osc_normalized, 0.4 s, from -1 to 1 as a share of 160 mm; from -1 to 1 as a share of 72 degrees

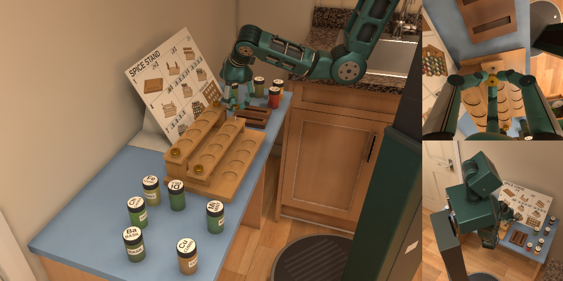R 348 266 118, 0 0 -100, -100 7 0, 20, tips 0 -18 152, 15 9 152, -17 10 152. Base. Camera -496 797 680, 73 -38 -57, -48 -88 -3

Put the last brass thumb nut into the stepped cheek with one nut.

[0.000, -0.006, -0.146, 0.000, 0.000, 0.000, 0.93, 0.000, 0.000, 0.000, 0.000, 0.000, 0.000, 0.000, 0.000, 0.000, 0.000, 0.000, 0.000]
